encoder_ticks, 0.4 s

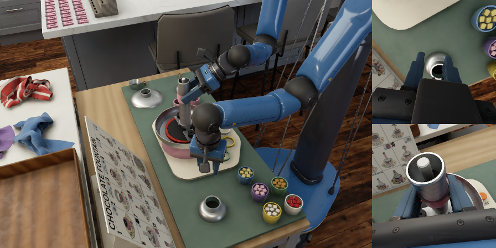R joints -40 7 107 -42 -74 -133, 563 0 240, 83 -15 -54, -18 -98 0, 47. L joints 7 29 74 6 -110 -134, 580 252 139, -10 -12 -99, -77 63 0, 33. Torso joints 687. Base. Camera 845 814 835, -25 -72 -64, -93 36 -3
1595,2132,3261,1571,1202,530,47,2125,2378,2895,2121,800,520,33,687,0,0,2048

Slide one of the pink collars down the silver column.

1594,2107,3132,1530,1314,645,37,2126,2378,2895,2121,800,520,33,687,0,0,2048
